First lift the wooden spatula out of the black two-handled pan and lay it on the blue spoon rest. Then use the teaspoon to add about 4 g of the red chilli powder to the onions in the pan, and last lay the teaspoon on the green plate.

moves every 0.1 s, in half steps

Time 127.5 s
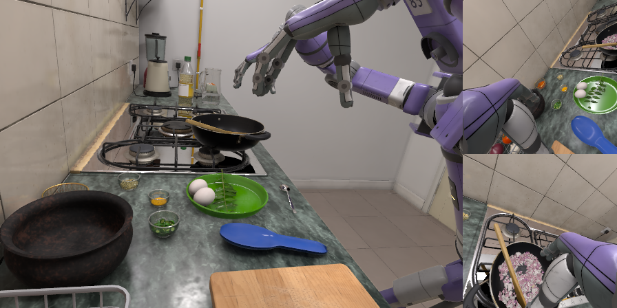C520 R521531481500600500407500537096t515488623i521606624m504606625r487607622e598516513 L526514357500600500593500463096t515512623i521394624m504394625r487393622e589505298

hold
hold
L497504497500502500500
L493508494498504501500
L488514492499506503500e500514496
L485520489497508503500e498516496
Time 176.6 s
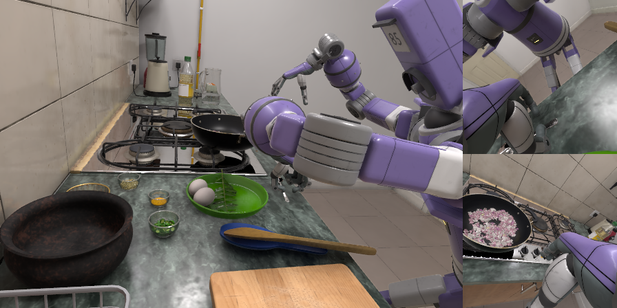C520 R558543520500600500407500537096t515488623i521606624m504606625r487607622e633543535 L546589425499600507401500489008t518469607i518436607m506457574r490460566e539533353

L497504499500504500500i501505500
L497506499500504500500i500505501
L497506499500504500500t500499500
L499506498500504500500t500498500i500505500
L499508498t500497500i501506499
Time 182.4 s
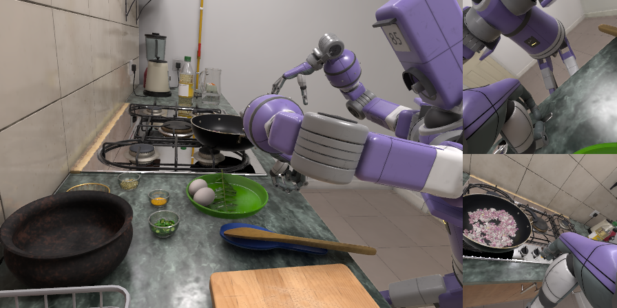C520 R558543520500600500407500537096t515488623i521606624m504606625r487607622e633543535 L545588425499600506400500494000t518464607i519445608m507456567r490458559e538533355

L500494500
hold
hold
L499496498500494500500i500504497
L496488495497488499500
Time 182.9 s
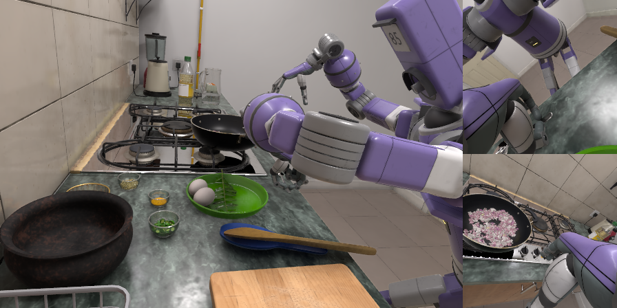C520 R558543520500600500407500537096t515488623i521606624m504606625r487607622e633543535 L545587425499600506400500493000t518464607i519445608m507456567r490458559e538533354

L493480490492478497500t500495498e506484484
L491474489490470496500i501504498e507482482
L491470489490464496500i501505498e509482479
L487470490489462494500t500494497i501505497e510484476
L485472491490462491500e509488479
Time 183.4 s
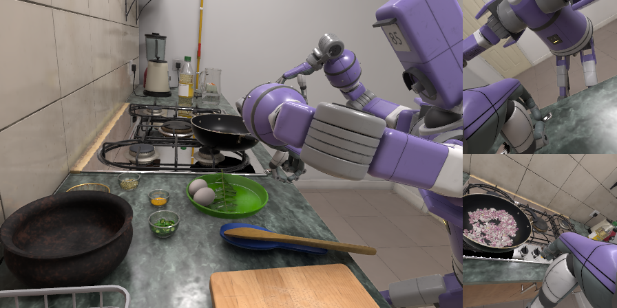C520 R558543520500600500407500537096t515488623i521606624m504606625r487607622e633543535 L543580422503600497407502463000t518464607i519446607m507456567r490458559e540528350

L482474493490462491500t500492496i501506496m500500498r500500498e508486484
L481476495490462491500
L480476498491462493500i501507496m500500497r500499497
L476478499492462492500
L475478502493462490500
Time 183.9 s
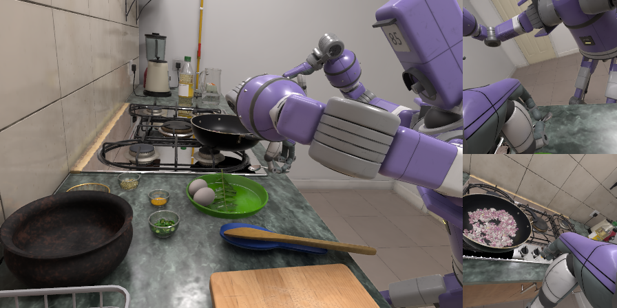C520 R558543520500600500407500537096t515488623i521606624m504606625r487607622e633543535 L538573421513599492426504433000t518463607i519446607m507456564r490457556e542526346

L473480503493462488500e501510491
L471480504493462490500
L469482504495462489500
L466482508495462489500
L464484507495462489500
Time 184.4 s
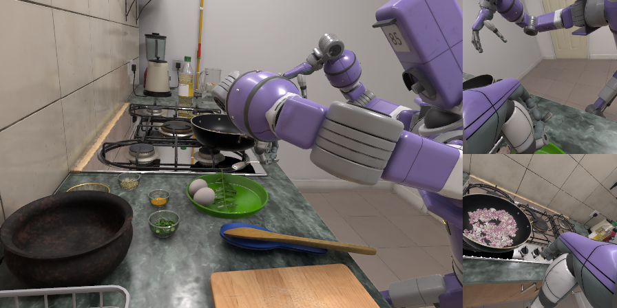C520 R558543520500600500407500537096t515488623i521606624m504606625r487607622e633543535 L530568422527596493455506411000t518463607i519446607m507456564r490457556e542527344

L462484507497462488500e498510496
L457484507499462487500
L455486506499462487500
L453486507500462489500e497512499
L451486508500462489500
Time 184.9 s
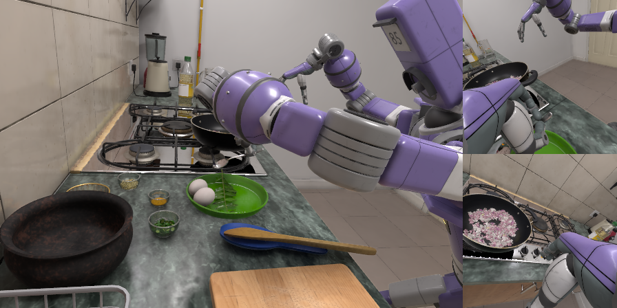C520 R558543520500600500407500537096t515488623i521606624m504606625r487607622e633543535 L520564424537593502485508401000t518463607i519446607m507456564r490457556e542529344

L448486507502462488500
L446486505502462488500
L443488504503460488500
L441490505503462488500e499514503
L440490501504462490500
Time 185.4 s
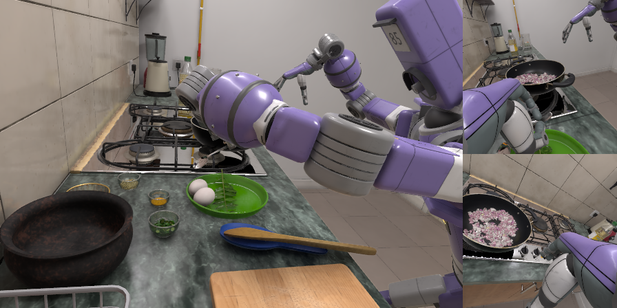C520 R558543520500600500407500537096t515488623i521606624m504606625r487607622e633543535 L504561427545587520525510404000t518463607i519446607m507456564r490457556e541531345

L437490500504462490500
L436488499507460491500
L436490499507460491500t500491495m500499499
L433492496507462491500
L432492494508462492500
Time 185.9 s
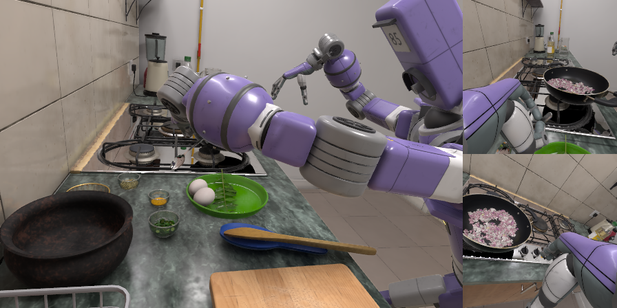C520 R558543520500600500407500537096t515488623i521606624m504606625r487607622e633543535 L487558427542581541557511419000t518463607i519446607m507455563r490457556e540533347

L432492492510462492500
L431492490510460492500
L433494489510462493500
L429494486510460493500
L430496484510462493500
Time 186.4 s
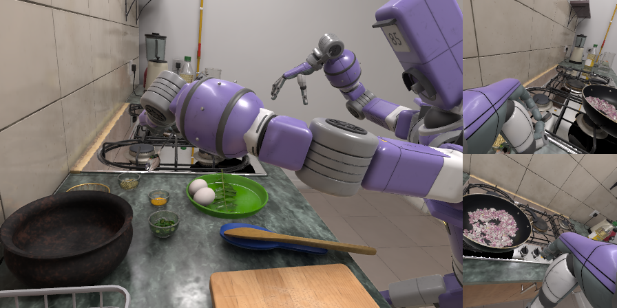C520 R558543520500600500407500537096t515488623i521606624m504606625r487607622e633543535 L470556425531574559581512443000t518463607i519446607m507455563r490457556e539534349

L430496484509462496500
L429496480512460497500
L431498479512460497500
L432500477512460497500
L433502476512462497500
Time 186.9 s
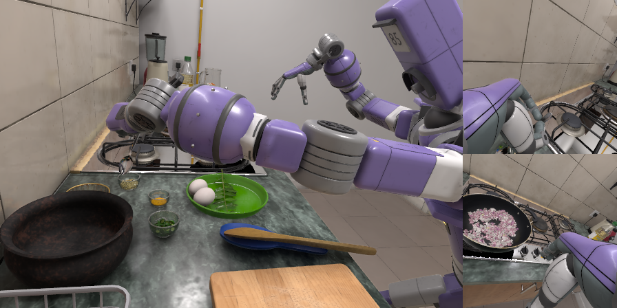C520 R558543520500600500407500537096t515488623i521606624m504606625r487607622e633543535 L449555419508566575597512479000t518463607i519446607m507455563r490457556e538536353

L435506473512462497500
L435508473511462500500
L441512473511462500500
L449514476511464500500
L459510480507472501500
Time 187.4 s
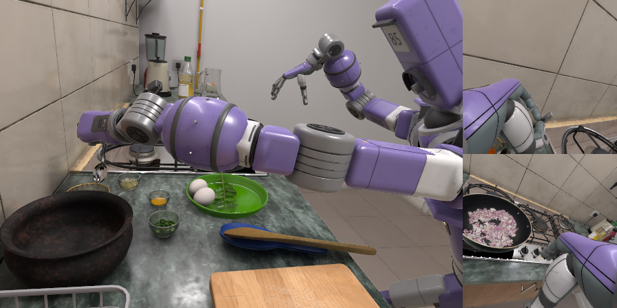C520 R558543520500600500407500537096t515488623i521606624m504606625r487607622e633543535 L432557413483558580599512513000t518463607i519446607m507455563r490457556e537539359

L473506487505482502500
L487504495
hold
hold
hold
L500508500498498501500
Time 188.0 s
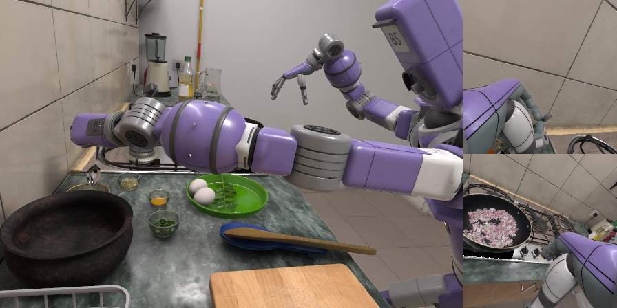C520 R558543520500600500407500537096t515488623i521606624m504606625r487607622e633543535 L430558412478556580598512518000t518463607i519446607m507455563r490457556e537540361

L502516499496498502500
L502528499497500503500
L501534497497500503500e503510488
L503536501494500502500e501508491
L502530504493500503500e499504498
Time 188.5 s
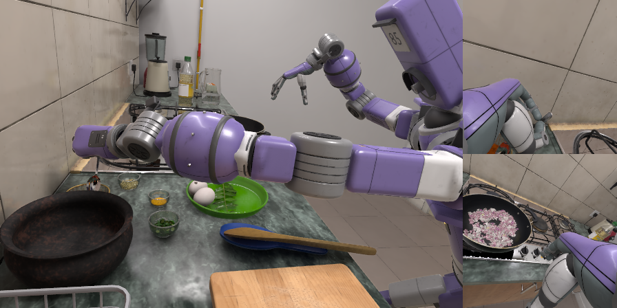C520 R558543520500600500407500537096t515488623i521606624m504606625r487607622e633543535 L430565412476558578597515518000t518463607i519446607m507455563r490457556e537541358

L502528504486502502500
L501526508478502500500
L501524508472502501500
L501524508466504501500
L500524504462504503500
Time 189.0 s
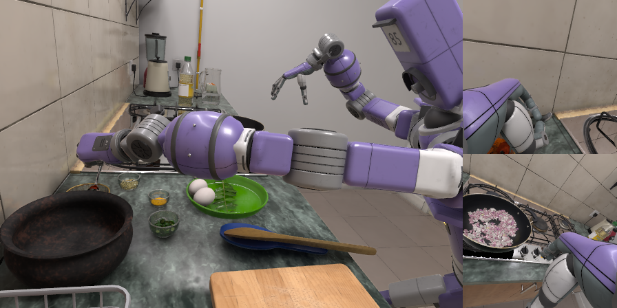C520 R558543520500600500407500537096t515488623i521606624m504606625r487607622e633543535 L430572413477571567597519514000t518463607i519446607m507455563r490457556e536540362

L500524504462502503500
L500522500465500504500
L500522496467500503500
L500522494467500503500
L498518496467500505500
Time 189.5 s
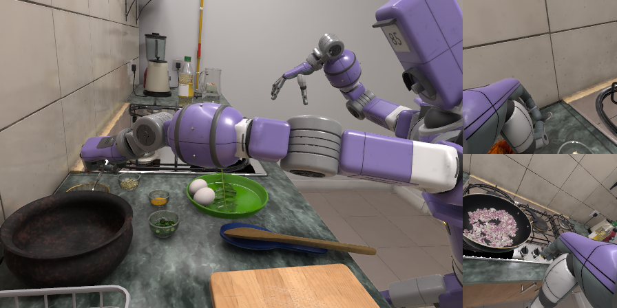C520 R558543520500600500407500537096t515488623i521606624m504606625r487607622e633543535 L430579411475589539597525504000t518463607i519446607m507455563r490457556e536538369

L500512500467500505500
L501508502467500505500
L499502503469500504500e503502527
L500498506471500504500
L501498508472498505500e502502525
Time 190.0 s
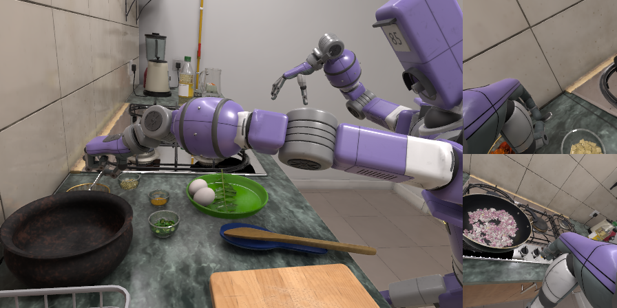C520 R558543520500600500407500537096t515488623i521606624m504606625r487607622e633543535 L430581411471595515596529497000t518463607i519446607m507455563r490457556e537537376

L502494514471498508500e505500526
L503490518472498510500e504498524
L503486518476500510500e503494518
L503486516482500510500e502494514
L501490513490500507500e503496512
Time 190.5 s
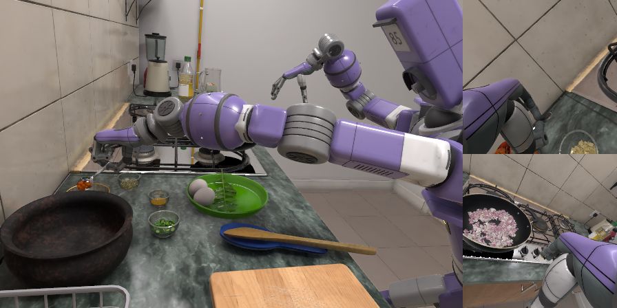C520 R558543520500600500407500537096t515488623i521606624m504606625r487607622e633543535 L430579414464593492593535490000t518463607i519446607m507455563r490457556e537536381

L500494506495500504500e501498502
hold
hold
hold
hold
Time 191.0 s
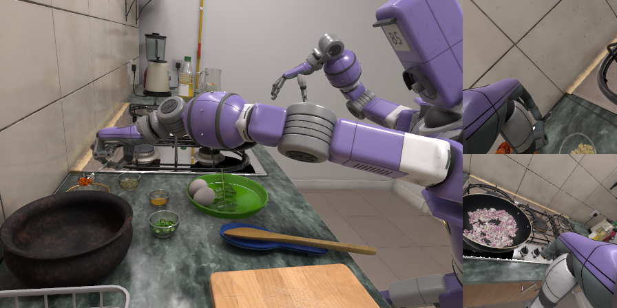C520 R558543520500600500407500537096t515488623i521606624m504606625r487607622e633543535 L430578415461592489592537489000t518463607i519446607m507455563r490457556e538536381

hold
L505498502498502496500
L513496505497504493500
L524488511496508486500
L535482516495514483500e502482480
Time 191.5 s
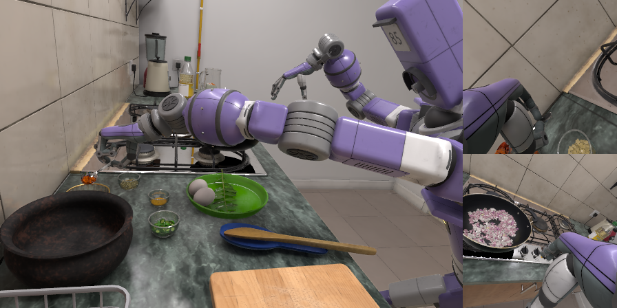C520 R558543520500600500407500537096t515488623i521606624m504606625r487607622e633543535 L432577415465593488593534486000t518463607i519446607m507455563r490457556e538534380

L545478518493518477500t500491494i501506497
L550476520489522474500
L554472525489522474500
L557470532492520475500
L560468540494520481500
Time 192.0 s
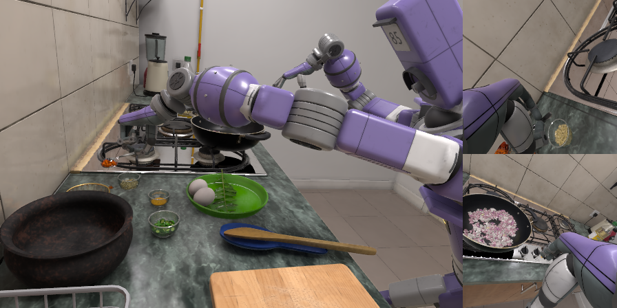C520 R558543520500600500407500537096t515488623i521606624m504606625r487607622e633543535 L447570422484598485594510467000t518463607i519446607m507455563r490457556e538528377

L562468550496520484500
L562466559496516491500
L566466570497516493500e514466512
L567470572500516494500e513464516
L566474570500516496500e510472518
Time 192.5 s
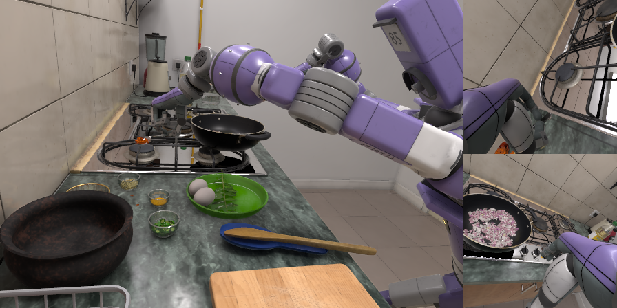C520 R558543520500600500407500537096t515488623i521606624m504606625r487607622e633543535 L464562438490598484587501452000t518463607i519446607m507455563r490457556e541519378

L567476572500516496500
L568478573500516496500
L568480573500516494500
L564484570498516494500
L565486572498518496500e516484537
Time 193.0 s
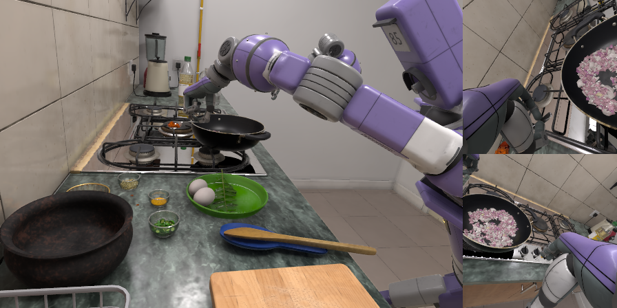C520 R558543520500600500407500537096t515488623i521606624m504606625r487607622e633543535 L482556457492598485579497439000t518463607i519446607m507455563r490457556e544515385

L568486573500518496500
R500500500 L567486572500516496500
L564490570500516496500
L564492570500516496500
L566494570500516496500e521496550
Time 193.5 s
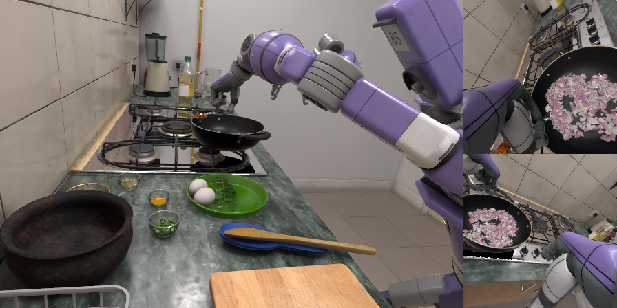C520 R558543520500600500407500537096t515488623i521606624m504606625r487607622e633543535 L500553476493599486569494428000t518463607i519446608m507455563r490457556e548513396

L564496570500516496500
L564498570498516496500e521516556
L565504572498516496500e520528559
L562506569500516496500
L555506557500514496500
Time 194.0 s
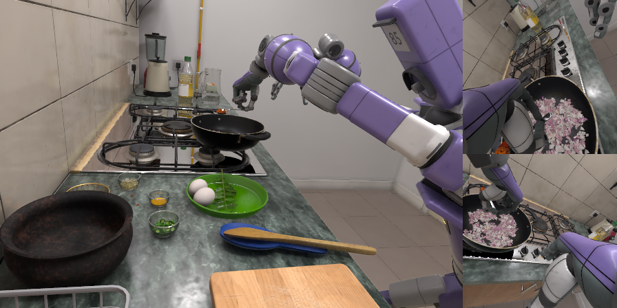C520 R558543520500600500407500537096t515488623i521606624m504606625r487607622e633543535 L517553495495599486557491418000t518463607i519446608m507455563r490457556e554517411

L546506548499512498500
L533506536499508498500
L521504524499506498500
L509502511
hold
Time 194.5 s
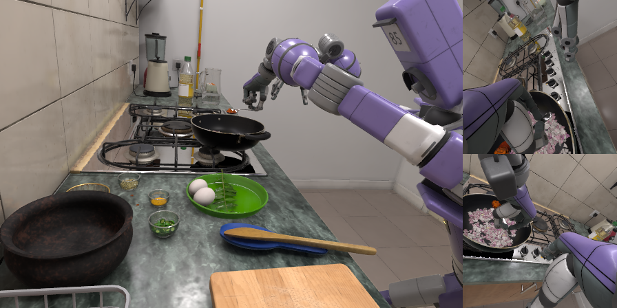C520 R558543520500600500407500537096t515488623i521606624m504606625r487607622e633543535 L525554503496599485551490415000t518463607i519446608m507455563r490457556e560519419

hold
hold
hold
L500498500504498498500
L499494503507498495500
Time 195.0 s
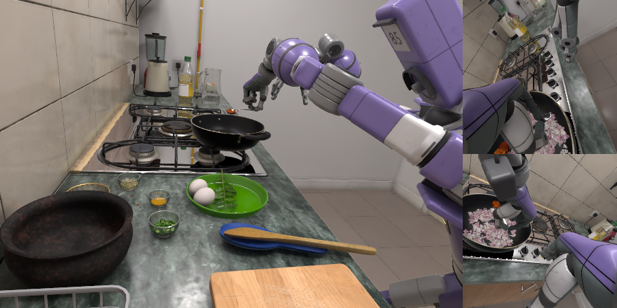C520 R558543520500600500407500537096t515488623i521606624m504606625r487607622e633543535 L525554503496599486551490415000t518463607i519446608m507455563r490457556e559519419

L497490503512496488500
L496486506517494484500
L494482507522492480500
L494478507525492477500
L491478504528490473500
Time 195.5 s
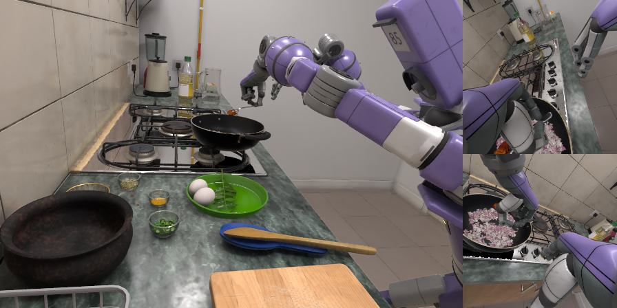C520 R558543520500600500407500537096t515488623i521606624m504606625r487607622e633543535 L525550505512599503555496417000t518463607i519446608m507455563r490457556e556520415

L490480502528490473500
L487480501526490474500
L487480501527490476500
L487482499527490476500e476508464
L484484494526492474500
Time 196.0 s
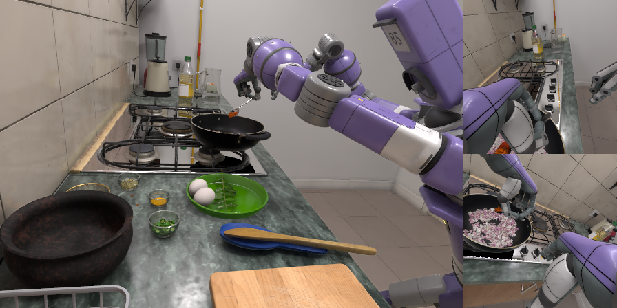C520 R558543520500600500407500537096t515488623i521606624m504606625r487607622e633543535 L522545507533590528562502422000t518463607i519446608m507455563r490457556e549524407

L484486492525494472500
L481488491525494472500
L479486487525494472500
Re500498500 L479488485525496472500e481526471
L476492484525496472500
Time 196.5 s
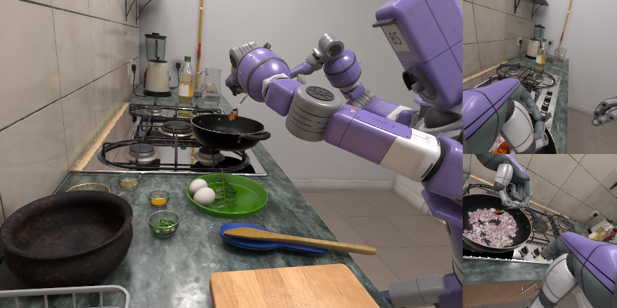C520 R558543520500600500407500537096t515488623i521606624m504606625r487607622e633543535 L518540505551570549567503426000t518463607i519446608m507455563r490457556e544530400

L475494482525496472500
L477496481524498470500
L475498482524498470500
L474500480525496472500
L474502480523496473500
